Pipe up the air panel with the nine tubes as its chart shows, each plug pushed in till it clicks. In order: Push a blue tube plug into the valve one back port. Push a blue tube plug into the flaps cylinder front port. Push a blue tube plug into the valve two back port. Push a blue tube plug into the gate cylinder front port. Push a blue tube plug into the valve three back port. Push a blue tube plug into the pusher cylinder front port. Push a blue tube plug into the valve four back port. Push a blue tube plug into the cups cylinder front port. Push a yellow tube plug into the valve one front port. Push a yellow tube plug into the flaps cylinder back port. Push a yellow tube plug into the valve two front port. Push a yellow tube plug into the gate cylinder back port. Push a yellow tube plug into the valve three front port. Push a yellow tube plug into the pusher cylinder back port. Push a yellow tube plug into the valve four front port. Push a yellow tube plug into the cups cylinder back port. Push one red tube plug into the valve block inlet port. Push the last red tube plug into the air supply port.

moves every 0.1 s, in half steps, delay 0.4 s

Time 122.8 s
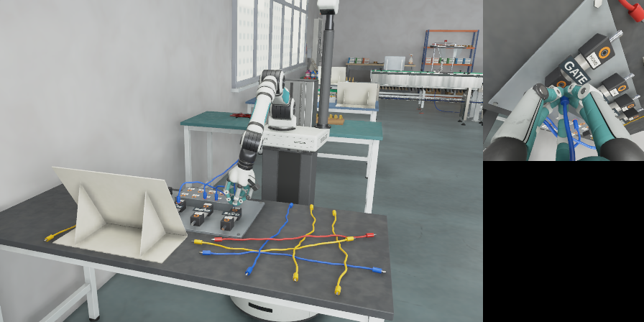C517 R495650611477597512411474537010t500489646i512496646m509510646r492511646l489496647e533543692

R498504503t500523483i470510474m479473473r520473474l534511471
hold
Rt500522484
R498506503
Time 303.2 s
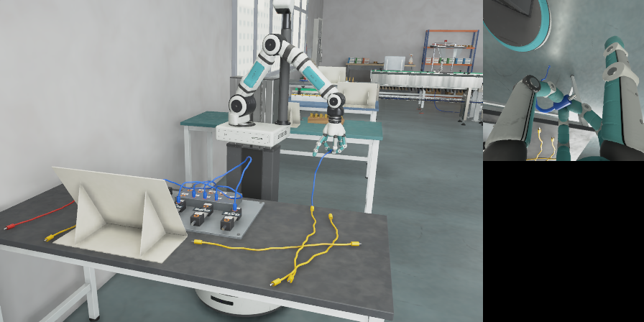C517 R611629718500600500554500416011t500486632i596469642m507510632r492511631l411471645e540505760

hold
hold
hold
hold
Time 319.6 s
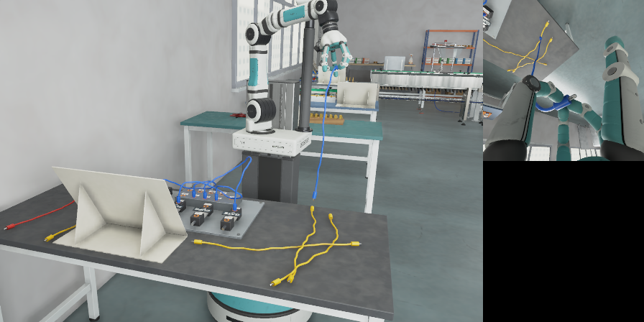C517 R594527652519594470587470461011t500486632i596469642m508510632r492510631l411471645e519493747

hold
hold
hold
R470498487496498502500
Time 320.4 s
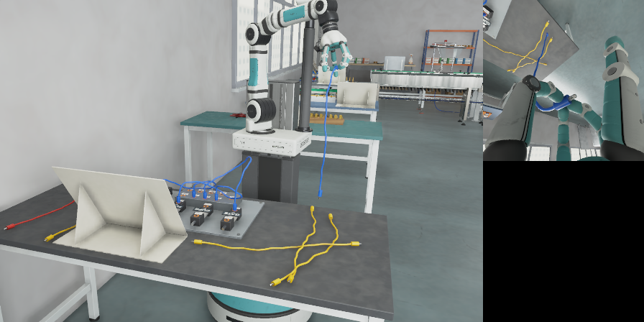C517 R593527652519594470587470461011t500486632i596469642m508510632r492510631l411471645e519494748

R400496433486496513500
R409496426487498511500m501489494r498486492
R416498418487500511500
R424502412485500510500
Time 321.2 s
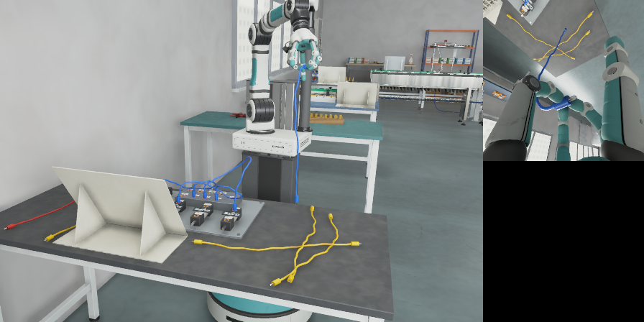C517 R555526623508589456593477470012t500486631i596469642m511510633r492510631l411471645e524493745

R459506400484502504500
R459506400484502504500
R458506401484502504500
R460508402485502503500
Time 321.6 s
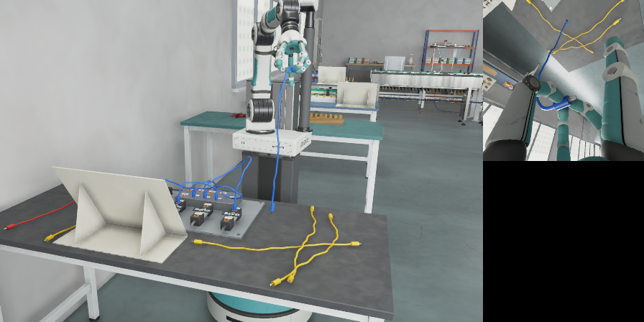C517 R544527604504585448593478472012t500486631i596469642m511510633r492510631l411471645e525493735

R464510407486502504500
R472528426m498489493r499486492
R480546451495500501500
R490554478497500501500
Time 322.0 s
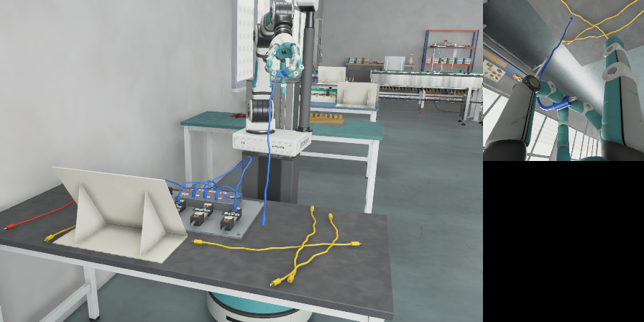C517 R534528582501580440594479473012t500486631i596469642m510510633r492510631l411471645e526496720

R497558498502500501500
R502564508504500500500
R505566515509500501500m498488492r500487492
R506568525512500500500
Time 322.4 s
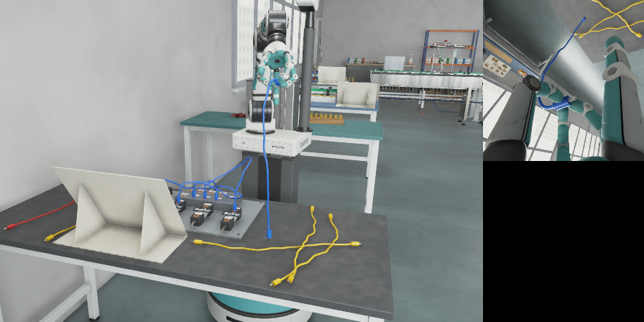C517 R527536564499576435594479474012t500486631i596469642m510511633r491510632l411471645e525500706

R510572531514500499500
R510572538519500499500
R512572544522500499500
R513572545520500498500t500515488m497488492
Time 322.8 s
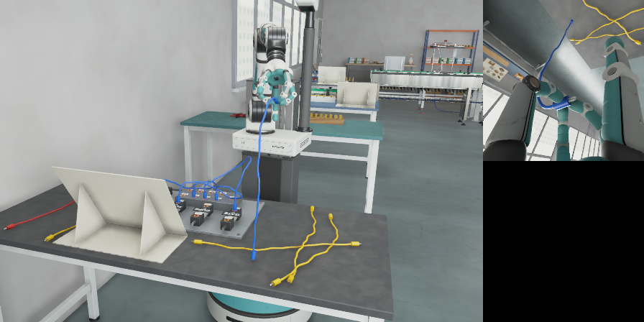C517 R528551566499580440594481473012t500486631i596469642m510511633r491510632l411471645e526500706

R514572548520500498500
R513574549519500499500
R515576550519500499500
R515576553519500499500
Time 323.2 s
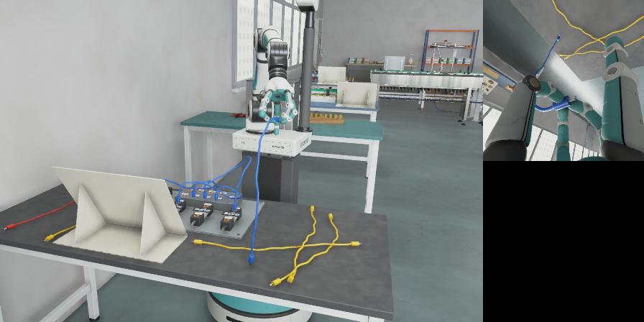C517 R531568574500587451594484470012t500486631i596469642m510511633r491510631l411471645e526500706

R516578556519500499500m496488491
R519580559519500499500
R519580562518500501500
R520582565516500500500
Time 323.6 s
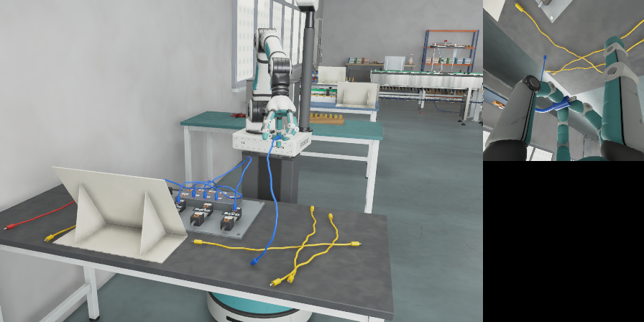C517 R534585585500593464594487468012t500486631i596469642m509511633r491510631l411471645e527500705

R519582567516500500500
R519582567516500500500
R521582568514500499500
R521582568514500499500
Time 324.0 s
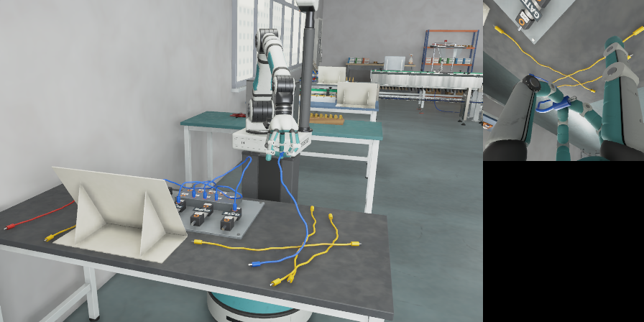C517 R539604598500597477594492467012t500486631i596469642m509511632r491510631l411471645e529501704

R519582567516500500500
R518578564513500501500m496488490r501488492
R519576562510500499500
R518570561507500500500
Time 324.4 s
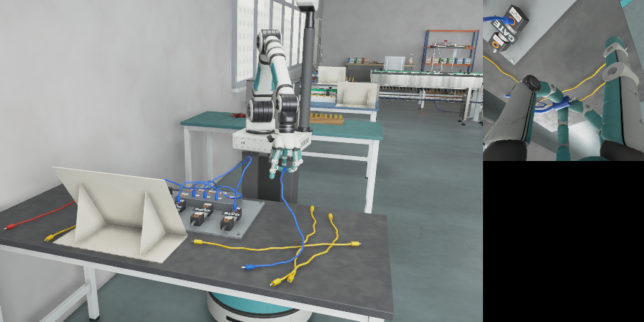C517 R543620611500599487594495466012t500486631i596469642m509511632r491510631l411471645e530502703

R517566558504500500500
R516560556
R516558556
R515556553
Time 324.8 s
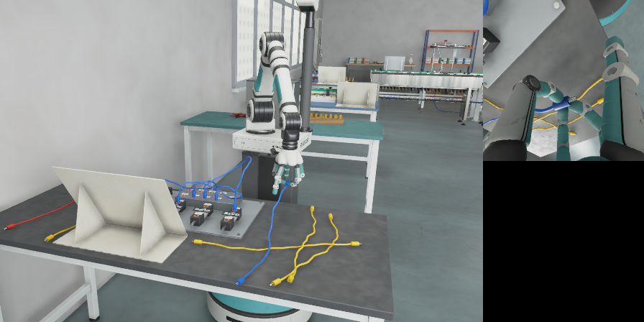C517 R548641626500600498594499466011t500486631i596469642m509511632r491510631l411471645e534505697

R515556550
R511550541m495488490
R507544532
R504536521
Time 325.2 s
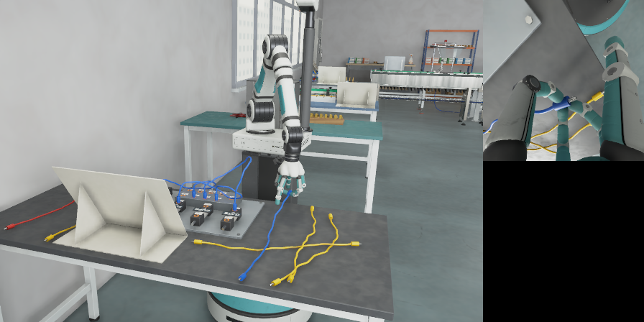C517 R552655638500600500594500466011t500486631i596469642m509511632r491510631l411471645e538508693

R502528513
R501514505
R500506504
hold
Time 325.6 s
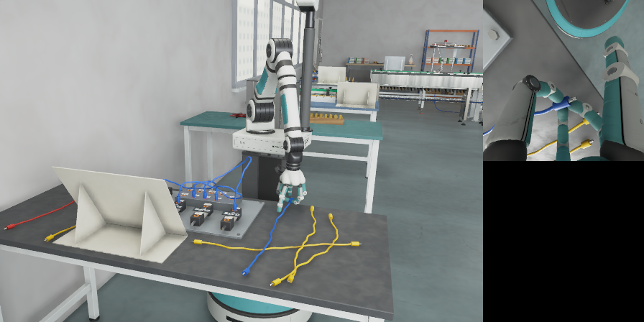C517 R554666646500600500594500466011t500486631i596469642m508511632r491510631l411471645e541512689

Rm495487489r502489493
Rt500511492m496490492r503492495l502500501
Rt500504498m499496498r501497499l501500500
Rt500499500m500500501r499500500l500501500
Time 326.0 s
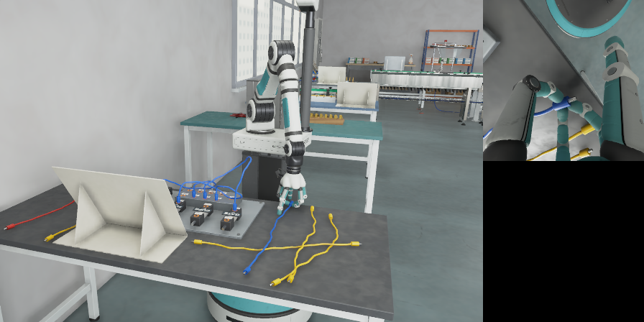C517 R555668647499600498594500466011t500486631i596469642m508511632r491510631l408471644e542512688

Rm500501500l500500501
Rt500500499m500501499r499500499l500500501
Rt500500499m501501499r499501500
Rt500498499m502502499r498502500
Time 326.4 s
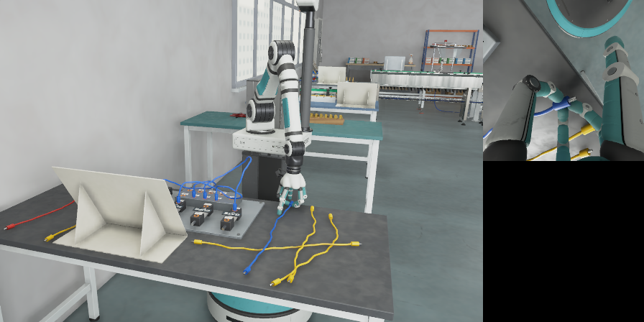C517 R555668647499600498594500466013t500485632i596469642m509511633r491511632l408471643e542513688

Rt500494499i506498496m505505499r496505500l496498497
Rt500493500i509497494m504505500r496506501l489496493
Rt500496501i512496491r498504501l488495493
R498500499504500498500t500499501i510497492m501501501l482493486
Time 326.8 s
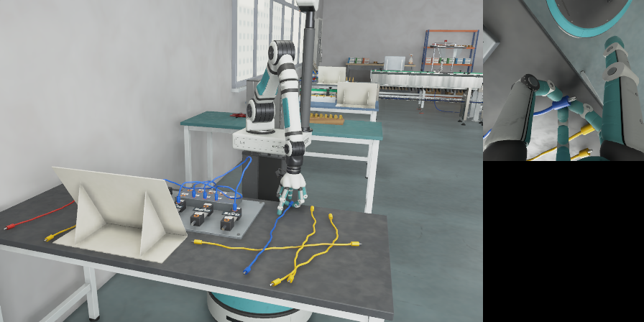C517 R555668647499600498594500466016t500483632i596469642m509513633r490512632l407471644e542512688

Ri508497493l486495488
Rt500501500l493498493
Ri503499497l498500498
hold
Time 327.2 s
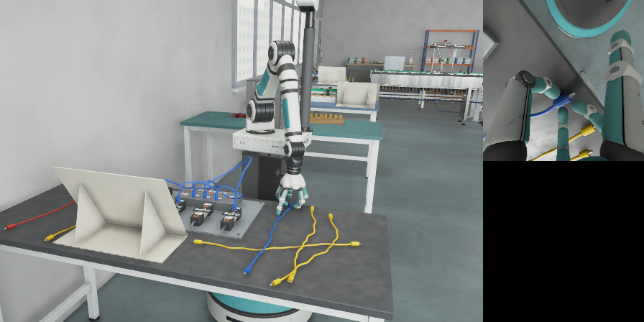C517 R554669647499600499594500466028t500477632i606466636m513518632r487517632l396466637e542513687

hold
Ri503499497
hold
R501498503
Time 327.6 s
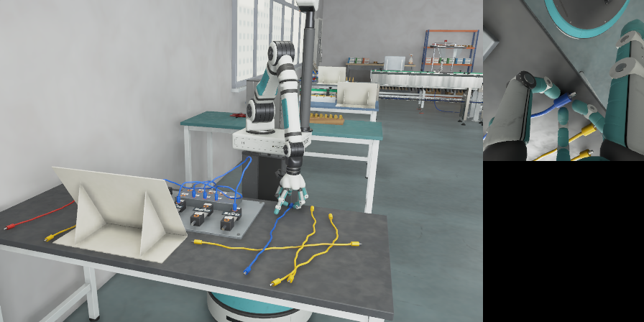C517 R554669647500600500594500466028t500478632i610464631m513518633r487517632l387463629e542513687

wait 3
R498470503
R497442501500504500500
R494430487503518499500
R489432471508534498500
R484444451513552498500
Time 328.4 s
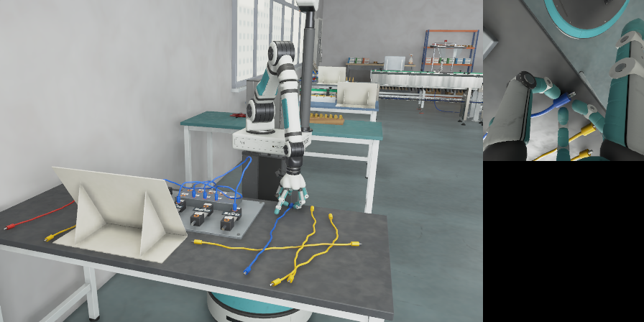C517 R555668647500600500594500466028t500478632i612463630m513518633r487517632l387464629e541511689

R479456441516568500500
R477460436518576501500
R477460433519578504500
R476458430519578507500
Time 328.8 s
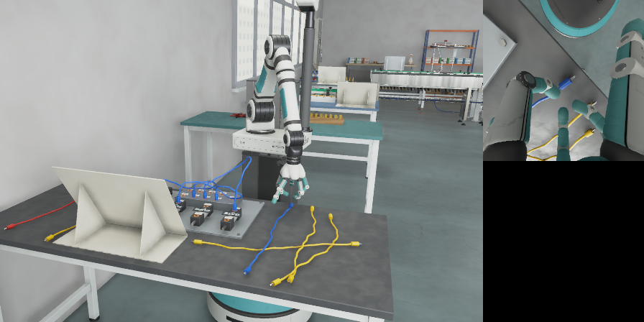C517 R553653642501600503586501449028t500478632i612463630m513518633r487517632l387464629e536507695

R478458431521578508500
R477460433522578510500
R477460436521574515500
R482466448518562513500
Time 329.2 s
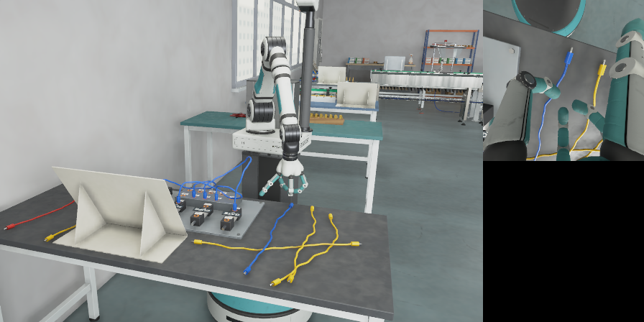C517 R548644628505599516543512411028t500478632i612463630m513518633r487517632l387464629e533511688

R485474461513546510500
R490486481508524507500
hold
R501498503
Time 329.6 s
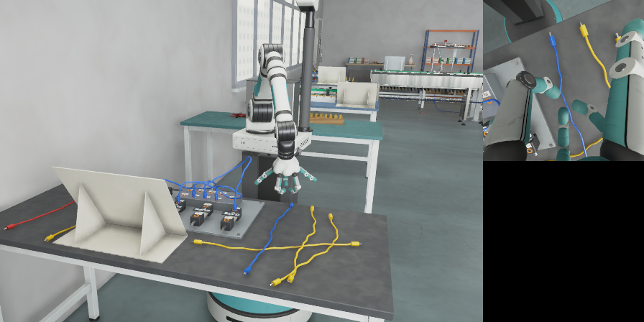C517 R544636613509596528487529405028t500478632i612463630m513518633r487517632l387464629e530518679

R501498503498500499500
hold
Rt500500501i501500499r500501501l500500501
Rt500492507i498501502m504507507r495507507l504501504
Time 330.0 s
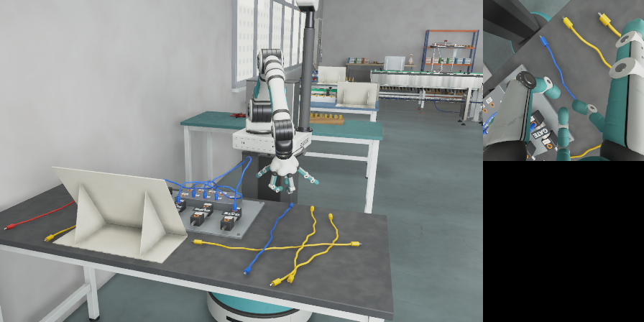C517 R542633609510594531471533410028t500478632i612463630m513518633r487517632l387464629e529521677

Rt500472515i489504508m517524515r483524515l513504510
Rt500449515i480506513m530542515r470541515l521507514
Rt500446507i479507513m531543508r469543508l523507514
Rt500463500i487504506m524534499r475534499l516505509
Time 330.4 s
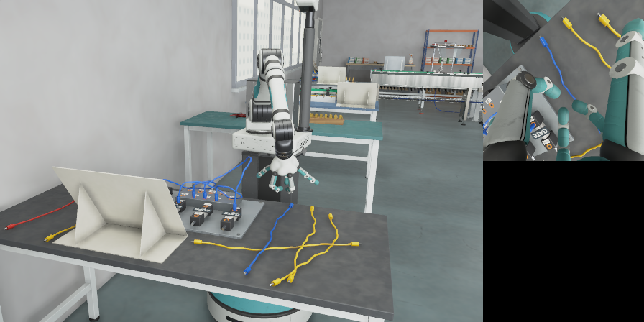C517 R542633609510595531471532410028t500478633i612464630m513518633r487518633l387464629e529521677

Rt500479496i495502501m513518496
Rt500491498i498501499
Ri500500499r498503499
hold
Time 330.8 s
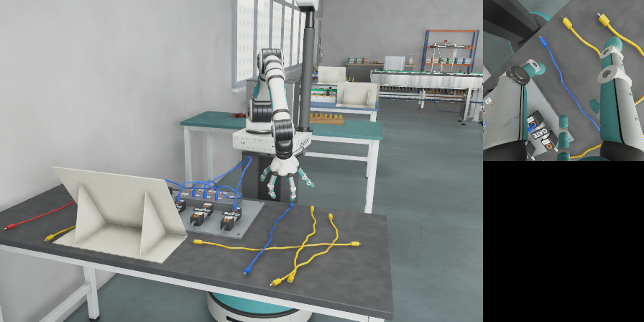C517 R542633609510595531471532410134t500423649i588471647m544560650r456560650l408470644e529520677

R498492503t500505500i499500500m499498500r501499500l502501500
R498466503t500509500i495501500m497495500r504495500l506502500
R499434502t500511500i492502500m495493500r505493500l508503500
R501400503496500500500t500510500i491503500m494492500r506492500l509503500
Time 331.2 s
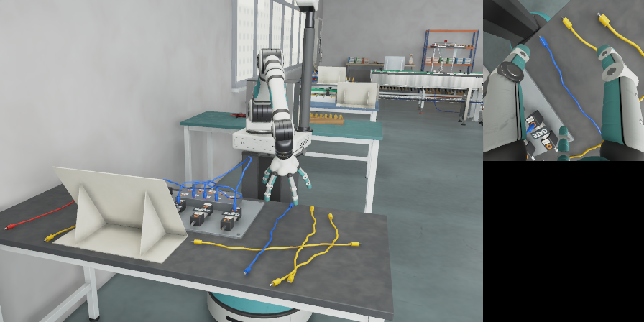C517 R542633609510595531471532410158t500410647i585472647m552572646r447573647l414472646e529520677

R500378504493500500500t500508500i491503500m494492500r506492500l510503500
R499368506487502499500t500505500i490503500m494492500r506492500l510503500
R497372505480504498500t500504500i490503500m494491500r506491500l510503500
R493390508480506498500t500504500i490503500m493491500r507491500l511503500
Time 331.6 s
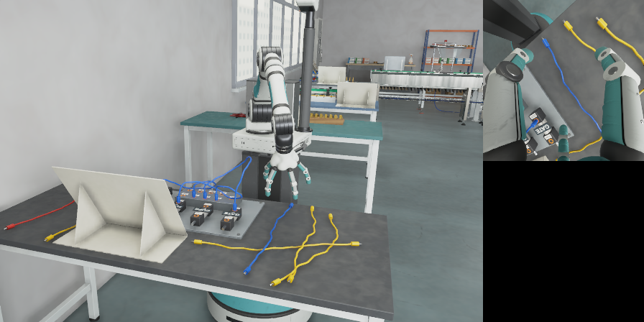C517 R542624609510595530471532410147t500420647i578474647m548566647r451567647l421475647e529515682

R489416510485512498500t500506500i490504500m493491500r507491500l511503500
R476458518497526498500t500507500i490504500m493491500r507491500l511504500
R463496524508536498500t500508500i490504500m493490500r506491500l511504500
R469536517514526496500t500508500i490503500m493490500r506491500l511504500
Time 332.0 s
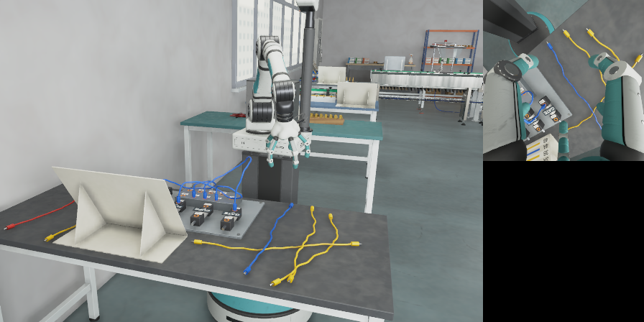C517 R542596609511598518469521407125t500428647i567478647m541556647r459556647l433478647e528504697

R486570508517510498500t500508500i489503500m493490500r507491500l511503500
R496602502519502499500t500508500i489503500m493491500r507490500l511503500
R500620500517498498500t500509500i489504500m493491500r507490500l511504500
R499626502510498499500t500510500i489504500m493490500r507490500l511504500
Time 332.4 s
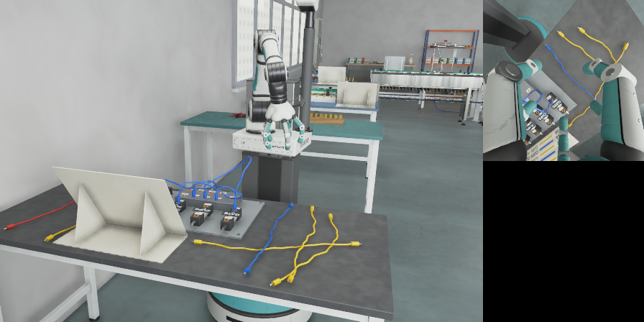C517 R537590613516598515451521415101t500436647i555482647m532545647r467546647l446483647e525502701

R498620503t500510500i488504500m493490500r507490500l511504500
R499598506t500511500i488504500m493490500r507490500l512504500
R500570504t500511500i488504500m493490500r507490500l512504500
R501534503t500511499i489504499m493490499r507490499l512504499
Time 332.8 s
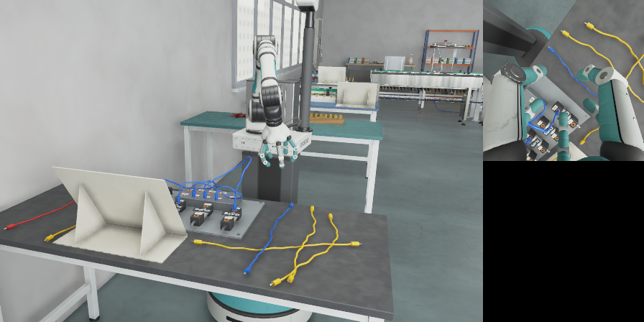C517 R536613613517595528451533419076t500447647i542486647m524534647r475534647l459487647e525511687

R499508502t500511499i489504499m493490499r507490499l511504499
Rt500511500i489503500m493490500r507491500l511504500
Rt500511500i488503500m494492500r507491500l511503500
Rt500511500i494502500m497496500r504496500l505501500
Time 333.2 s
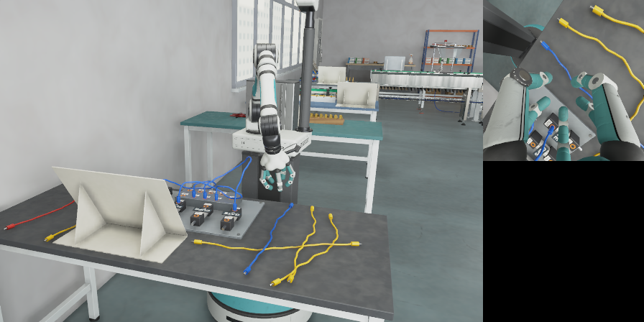C517 R536633613517594528451533420048t500461647i529491647m516522647r483523647l473491647e525517680

Rt500511500i494502499m498497499r503496499l505501499
Rt500511500
Rt500502498i494502497m496495497r504495497l506502497
Rt500508495i485505492m491487492r509487492l515505492
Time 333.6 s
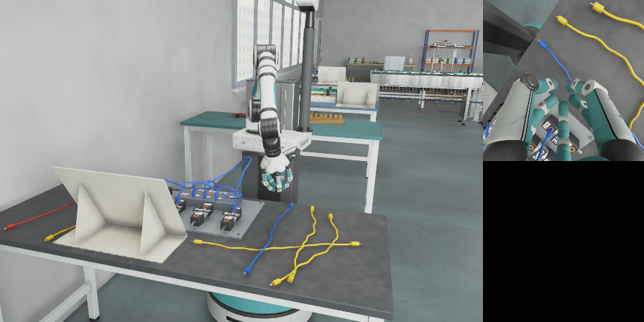C517 R536633613517595528451533419022t500474647i516495648m509512647r491513647l485495647e525517680

Rt500503500i499500500m500500501r500499500l500500501
Rt500503500i496502498m497497498r503496498l503502498
Rt500501500i499502499m499498498r502498498l501502499
Rt500500501i502500501m501501500r500501500l498500501
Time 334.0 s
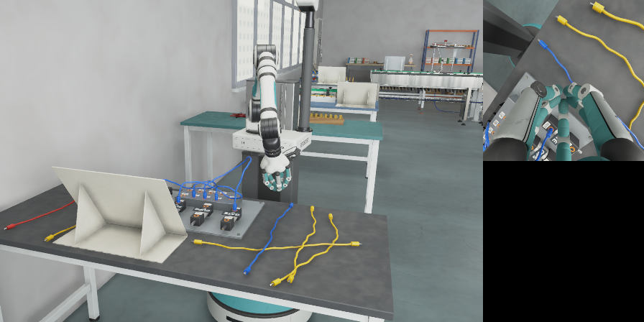C517 R536633613517595528451533419010t500484646i511496646m507509646r493509646l490496646e525517681

Rt500500501i501501500m500500501r501500500l499500501
Rt500503499i497502498m497497498r503496498l502502499
Rt500508495i490504494m493491494r507491494l509504494
R500502504t500503500i501500501m500501500r499500500l498500501
R504526509t500501501m501501501r499501501
R508556514
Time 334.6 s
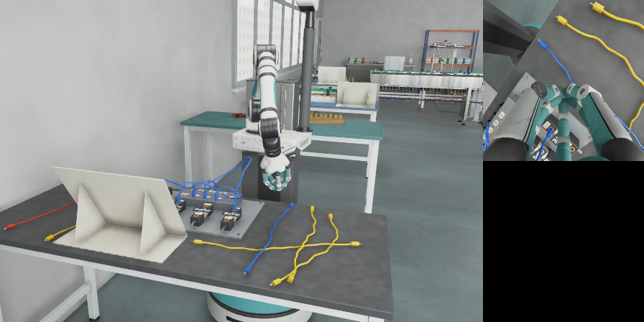C517 R536633613517595528451533419010t500485647i510496646m507510647r493510647l490496646e525517681

R511578518l499500500
R512588519r501499499
R510584519
R509574517
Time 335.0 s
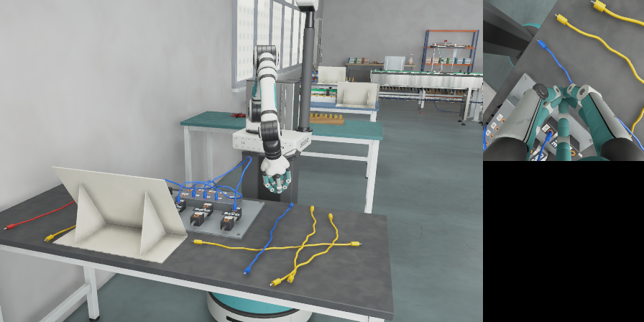C517 R536638614517595528451533419010t500486647i511496647m507510647r492510647l489496647e525517680

R505560512
R504546509
R513524526500494500500
R525506549499488502500
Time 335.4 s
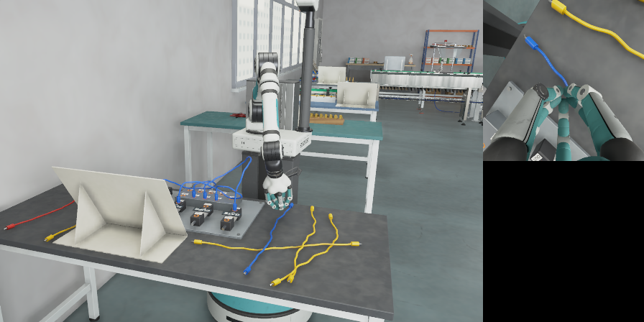C517 R539658618517594528451533419010t500486647i511496647m508511647r493510647l488496646e526526672

R532500568497486501500
R537500575500484500500
R538500578501482498500
R538500578501482498500
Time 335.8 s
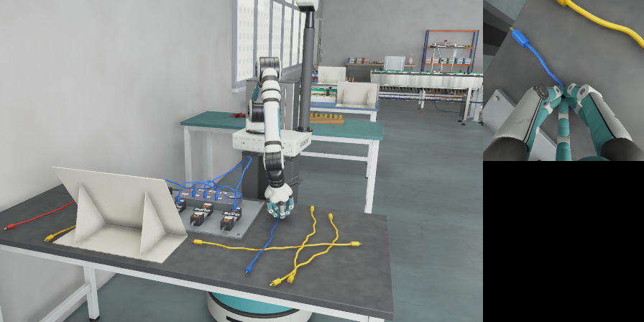C517 R542665623516595528454532417009t500486647i511496647m507510646r492510647l488496646e529527671

R533500570500484500500
R528500560502486501500
R517500538
hold
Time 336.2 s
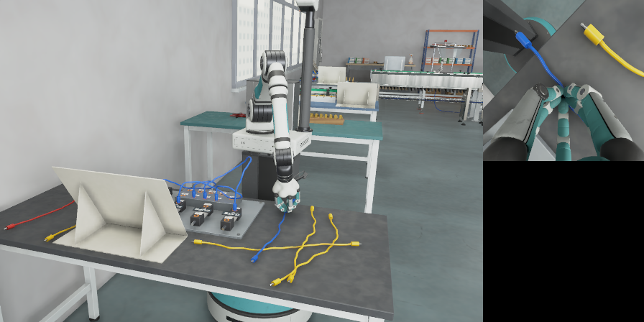C517 R549665637513595529464532412009t500486647i511496647m507510646r492510647l488496647e533522675

Rm501501500
Rr502500499
Rm502501501
R500498504t500500499i502500500m502502501r501501500l499500500
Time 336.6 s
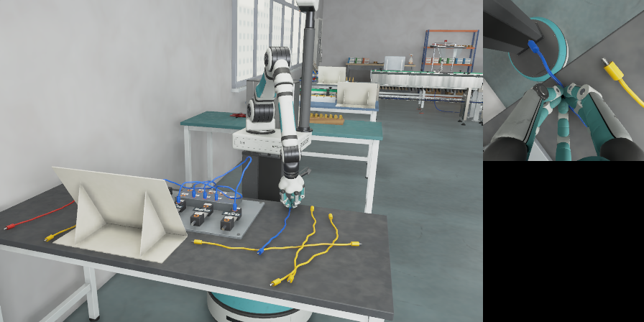C517 R555665647510595530470532410009t500486647i511496647m507510646r492510647l488496647e537519680

R500494504t500497499i505499500m505505501r499504500l496499500
R498490503t500493499i508498500m507509501r496507500l492498500
R499484502t500490500i510497500m509511500r493509500l490497500
R499480502t500489500i511496500m506509500r492510500l489496500
